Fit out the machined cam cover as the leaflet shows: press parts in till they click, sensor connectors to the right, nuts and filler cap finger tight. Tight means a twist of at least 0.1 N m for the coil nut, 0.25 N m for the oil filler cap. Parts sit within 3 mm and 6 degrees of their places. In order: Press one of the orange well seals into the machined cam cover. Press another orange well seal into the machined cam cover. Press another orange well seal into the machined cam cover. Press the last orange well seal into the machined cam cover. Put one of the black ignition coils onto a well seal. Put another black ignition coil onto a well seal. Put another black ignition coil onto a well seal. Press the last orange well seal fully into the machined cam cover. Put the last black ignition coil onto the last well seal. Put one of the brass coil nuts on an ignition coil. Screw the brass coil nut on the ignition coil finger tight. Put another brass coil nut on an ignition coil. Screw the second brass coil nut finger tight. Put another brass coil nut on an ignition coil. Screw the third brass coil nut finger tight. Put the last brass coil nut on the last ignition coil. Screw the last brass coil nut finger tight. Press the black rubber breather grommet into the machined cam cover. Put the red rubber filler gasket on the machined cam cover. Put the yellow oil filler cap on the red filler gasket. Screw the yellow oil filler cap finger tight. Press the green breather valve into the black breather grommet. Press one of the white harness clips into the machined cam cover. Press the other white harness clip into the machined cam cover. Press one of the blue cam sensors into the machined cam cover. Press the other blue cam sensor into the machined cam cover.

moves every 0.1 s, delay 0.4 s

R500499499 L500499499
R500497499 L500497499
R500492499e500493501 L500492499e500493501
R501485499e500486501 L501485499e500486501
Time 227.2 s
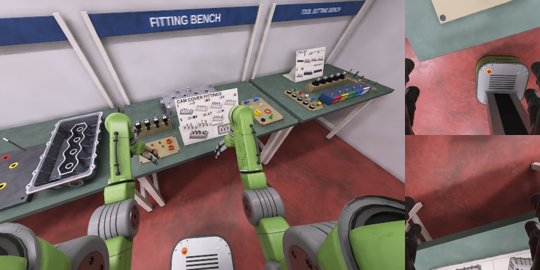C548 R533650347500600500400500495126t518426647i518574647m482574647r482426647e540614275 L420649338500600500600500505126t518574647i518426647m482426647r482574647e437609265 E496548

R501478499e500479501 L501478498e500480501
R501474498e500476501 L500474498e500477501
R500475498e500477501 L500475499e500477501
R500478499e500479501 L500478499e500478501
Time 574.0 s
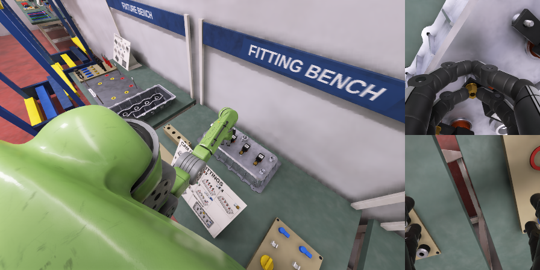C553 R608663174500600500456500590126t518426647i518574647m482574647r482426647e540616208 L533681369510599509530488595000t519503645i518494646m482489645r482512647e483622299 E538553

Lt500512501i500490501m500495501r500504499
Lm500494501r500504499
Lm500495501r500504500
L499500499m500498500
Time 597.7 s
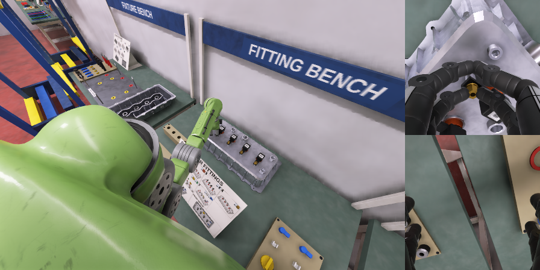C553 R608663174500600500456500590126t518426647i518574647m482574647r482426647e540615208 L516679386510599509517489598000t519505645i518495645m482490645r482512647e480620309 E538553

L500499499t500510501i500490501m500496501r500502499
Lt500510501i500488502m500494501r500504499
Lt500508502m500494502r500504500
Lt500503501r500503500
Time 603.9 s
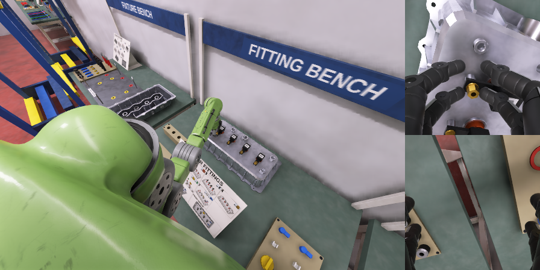C553 R608663174500600500456500590126t518426647i518574647m482574647r482426647e540615207 L516679387510599510533487594016t518516647i518484647m482483647r482517647e480620309 E538553

L506499493494442495500
L507499495494442494500
L508499497494442494500
L508498499494442494500
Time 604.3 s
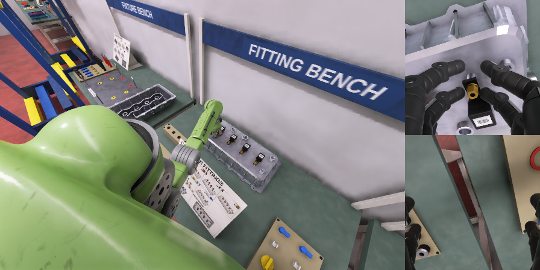C553 R608663174500600500456500590126t518426647i518574647m482574647r482426647e540615208 L517680383510599510447497585016t518516647i518484647m482484647r482517647e479618306 E538553

L508498501494442494500
L508498503494442494500e505493506
L505498503496455495500t500494500i500505500m500505500r500494500
L502499501498479497500
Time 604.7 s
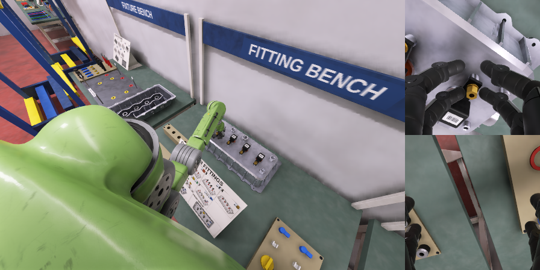C553 R608663174500600500456500590126t518426647i518574647m482574647r482426647e540615208 L520680381509599510401508512016t518516647i518484647m482484647r482516647e480615306 E538553

L500499500499495499500t500494500i500505500m500502500r500494500
Lt500494500i500505500m500499500r500499499
Lt500494500i500505500r500499499
Li500505500
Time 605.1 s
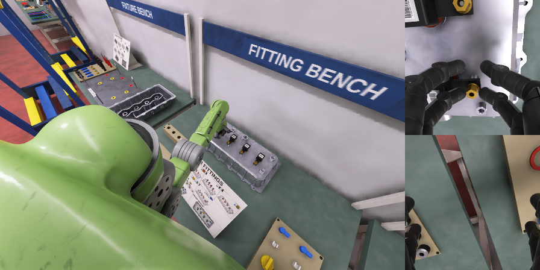C553 R608663174500600500456500590126t518426647i518574647m482574647r482426647e540615208 L523679382509599510424513436014t519515647i518485647m482485647r482515647e482611308 E538553

L498500498502513501500t500499499i500502499m500503499r500497499
L495500496504537504500t500493496i500510495m500512495r500487495
L492500496505553505500t500485491i500522487m500524489r500475488
L490500498506557506500t500477486i500532479m500534480r500465479
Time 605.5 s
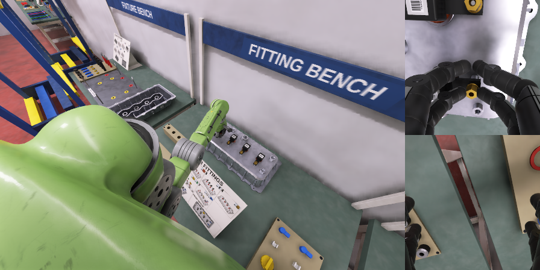C553 R608662174500600500456500590126t518426647i518574647m482574647r482426647e540615208 L523679382510599509427513432000t519506647i518491647m482485647r482513647e482611308 E538553

L490500499506558506500t500477485i500533478m500535479r500464477
L491500501506559506500
L492499503506558505500t500478486
L493499505506558506500
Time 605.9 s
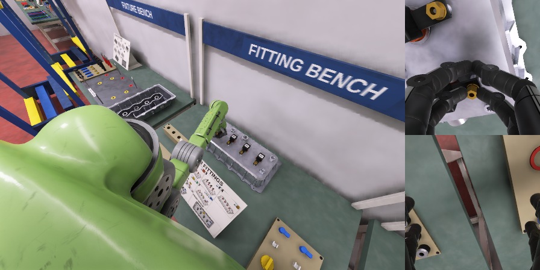C553 R608662174500600500456500590126t518426647i518574647m482574647r482426647e540615208 L522679381510599509404512474000t519504646i518493646m482487646r482512647e481613306 E538553

L494499506506558506500
L496498507506559506500
L498498508506558506500
L499498508506558505500
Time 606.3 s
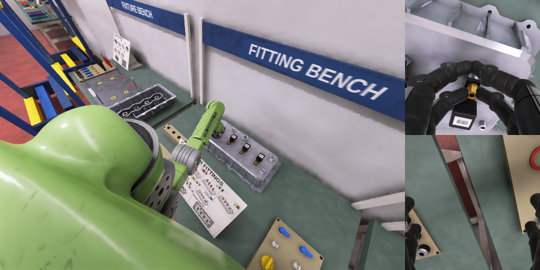C553 R608662174500600500456500590126t518426647i518574647m482574647r482426647e540615207 L518680382510599510419502559000t519503645i518494645m482488646r482511647e479617306 E538553

L501498507507558505500
L504498507507558506500m500533480
L504498504505545505500t500481488i500529481m500530483r500467480
L502498501503522502500t500493495i500515492m500517492r500481490
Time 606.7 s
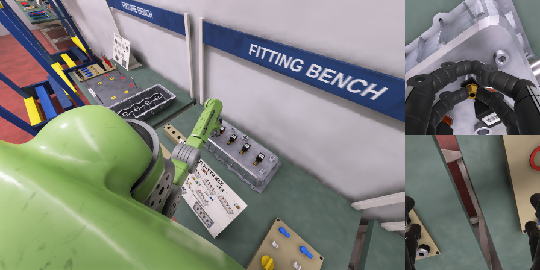C553 R608662174500600500456500590126t518426647i518574647m482574647r482426647e540615207 L516680385510599509495491599000t519503645i518494645m482489645r482511647e480619308 E538553

Lt500507500i500497499m500501499r500498497
Lt500512501i500490501m500495501r500504499
Lm500494502r500504500
Lm500494502r500503500
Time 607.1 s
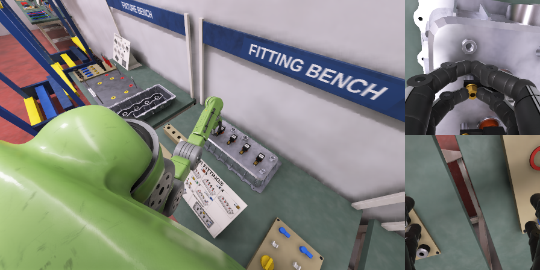C553 R608662174500600500456500590126t518426647i518574647m482574647r482426647e540615207 L517679389510599509569487571000t519503645i518494645m482489645r482512647e481620312 E538553

Lm500497501r500503500
Lm500499500
L498500498498487498500m500501500
L496500495496463496500r500503501
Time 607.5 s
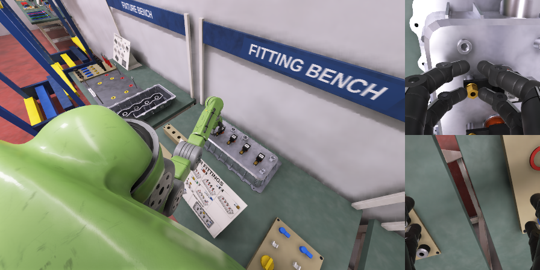C553 R608662174500600500456500590126t518426647i518574647m482574647r482426647e540615208 L517679389510599510573486567011t518514646i518487646m482486646r482515646e481621312 E538553

L495501492495447495500
L497501490494443495500
L499501490494442494500r500500501
L501501491494442494500r500499500
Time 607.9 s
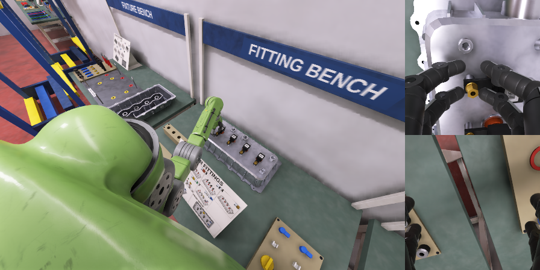C553 R608662174500600500456500590126t518426647i518574647m482574647r482426647e540615208 L517679389510599510567486573015t518516646i518484646m482483647r482516646e481621311 E538553

L503500491494442494500r500498500
L505499492494442494500
L506499493494442494500
L507499495494441494500
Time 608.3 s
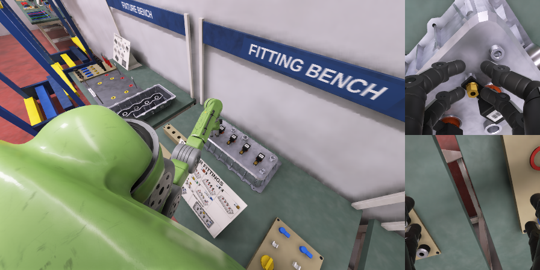C553 R608662174500600500456500590126t518426647i518574647m482574647r482426647e540615208 L516680385510599510489491599016t518516646i518484646m482484647r482518647e479619308 E538553

L507499497493441494500
L508499499494442494500
L508498501494442494500
L508498503494442494500
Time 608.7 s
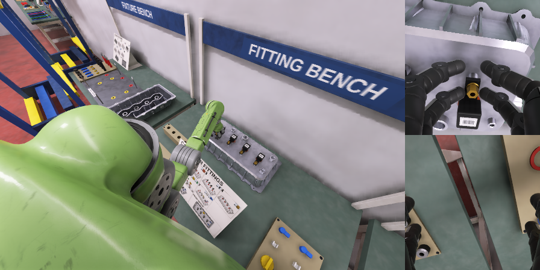C553 R608662174500600500456500590126t518426647i518574647m482574647r482426647e540615208 L518680382510599510416503554016t518516646i518484646m482484647r482516647e479617305 E538553

L505497503496456496500t500496501i500504501m500506500r500494500
L502499501498479498500t500496500i500504500
Lt500495500i500505500m500506500r500494500
Lt500495500i500506500m500500499r500499499
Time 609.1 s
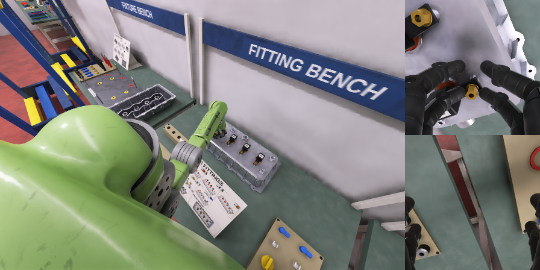C553 R608662174500600500456500590126t518426647i518574647m482574647r482426647e540615208 L522680381510599509406512468016t518516646i518484646m482484647r482516647e481613307 E538553

Lt500495500r500499499
Lt500495500i500505500
Lt500499499i500502499m500503499r500497499
Lt500494497i500510495m500513495r500488495
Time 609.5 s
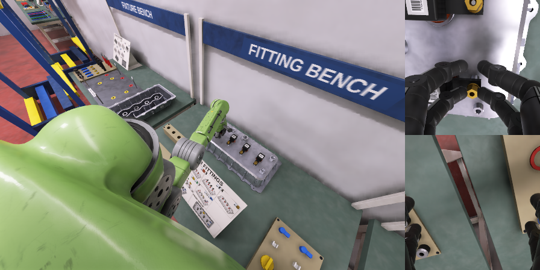C553 R608663174500600500456500590126t518426647i518574647m482574647r482426647e540615208 L523679382509599509427513433008t519512647i518488647m482487648r482513648e482610308 E538553

L498500498501513501500t500486492i500521487m500525488r500476488
L494500496504537503500t500479487i500531479m500535479r500466479
L491500496506553505500t500478486i500531478m500536478r500465478
L490500497506557506500t500479487i500531480
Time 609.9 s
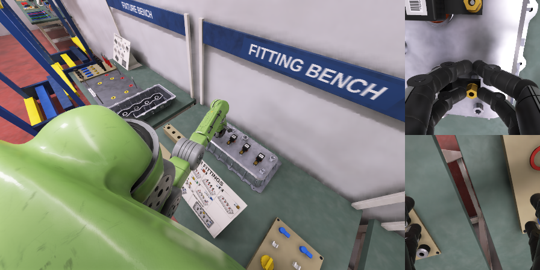C553 R608662174500600500456500590126t518426647i518574647m482574647r482426647e540615208 L523679382510599509427513433000t519507646i518493647m482486647r482513647e482610308 E538553

L490499499506558506500
L491499501506558506500r500466479
L491499503506558506500
L492499504506558506500
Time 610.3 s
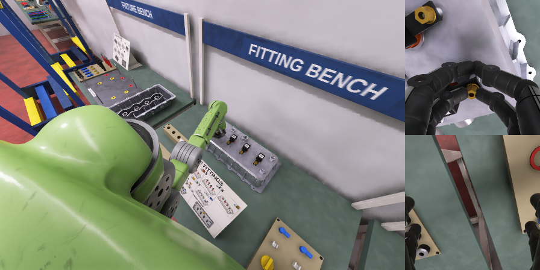C553 R608662174500600500456500590126t518426647i518574647m482574647r482426647e540615207 L521680381510599510402511486000t519505645i518495645m482488646r482511646e481613306 E538553

L494499506506558506500
L495499507506559506500
L497498508506558506500m500534479
L499498508506558506500
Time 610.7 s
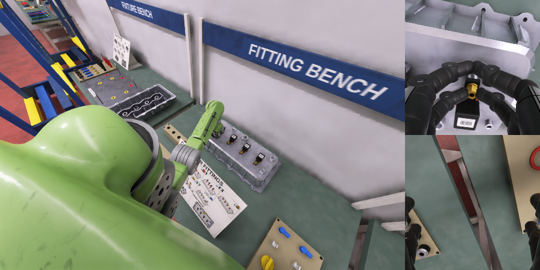C553 R608662174500600500456500590126t518426647i518574647m482574647r482426647e540615207 L517680382510599510427501568000t519505645i518495645m482489646r482511646e479616306 E538553

L501498508507558505500
L503498507507558505500
L503498505505545504500m500533480r500464477
L502498502503522502500
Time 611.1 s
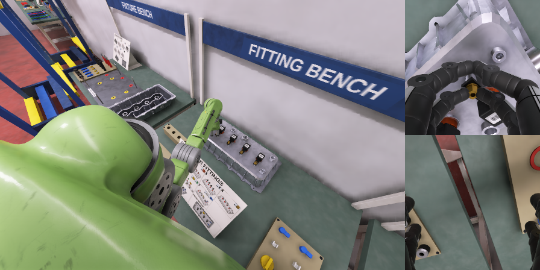C553 R608662174500600500456500590126t518426647i518574647m482574647r482426647e540615208 L516680386510599509507490599000t519505645i518495645m482490645r482512647e479619309 E538553

hold
hold
Li500530480r500464478
Lt500487492i500522487m500524487r500472485
